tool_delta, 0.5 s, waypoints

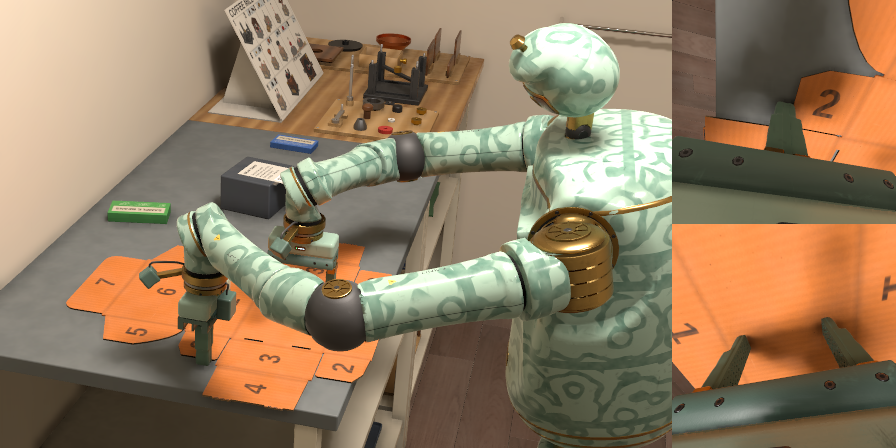R -11 906 1638, 0 100 1, -98 0 21, 84. L -155 909 1446, -1 100 -1, 22 1 98, 0. Base. Camera 1781, 2 42 91, 100 -5 0

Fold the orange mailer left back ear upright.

R500499511500499500501 L501504491498500500501 B500500500
